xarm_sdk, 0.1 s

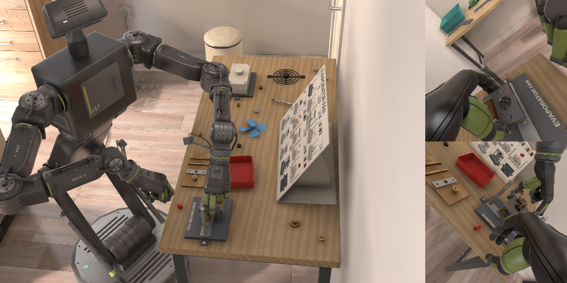R 433 -129 951, 0 0 -100, 71 70 0, 24, tips 15 27 125, 24 66 125, 7 66 125, -10 41 66, -22 39 59. L 580 -40 946, -6 -3 -100, -50 87 1, 64, tips 15 -5 124, 24 -84 125, 7 -84 125, -10 -43 56, -22 -42 51. Base. Camera 1368 -888 2193, -51 56 -65, 78 62 -7
right.set_servo_cartesian([432.5, -128.7, 951.2, 179.9, 0.0, 134.6])
right.set_gripper_position(211)
right.move_thumb(15.1, 27.4, 124.6)
right.move_index(24.0, 66.0, 125.4)
right.move_middle(6.5, 66.4, 125.4)
right.move_ring(-10.4, 40.5, 66.1)
right.move_little(-21.8, 39.4, 59.3)
left.set_servo_cartesian([579.7, -40.3, 946.1, 179.4, -3.9, -150.0])
left.set_gripper_position(565)
left.move_thumb(15.4, -5.3, 124.5)
left.move_index(23.6, -84.0, 125.3)
left.move_middle(6.6, -84.3, 125.2)
left.move_ring(-10.3, -42.7, 55.8)
left.move_little(-22.0, -41.8, 50.9)
base.move(0.0, 0.0, 0.0)

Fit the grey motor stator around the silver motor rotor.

right.set_servo_cartesian([432.4, -128.7, 951.2, 180.0, 0.0, 134.6])
right.set_gripper_position(212)
right.move_thumb(15.2, 27.1, 124.6)
right.move_middle(6.5, 66.0, 125.6)
right.move_ring(-10.4, 40.6, 66.2)
right.move_little(-21.6, 39.4, 59.3)
left.set_servo_cartesian([579.4, -40.4, 944.7, 179.4, -3.8, -150.0])
left.set_gripper_position(434)
left.move_thumb(18.2, -42.5, 118.3)
left.move_index(22.5, -64.7, 123.4)
left.move_middle(5.5, -65.9, 121.2)
left.move_ring(-10.7, -42.2, 55.6)
left.move_little(-21.5, -41.8, 50.7)
base.move(0.2, -0.1, 0.0)
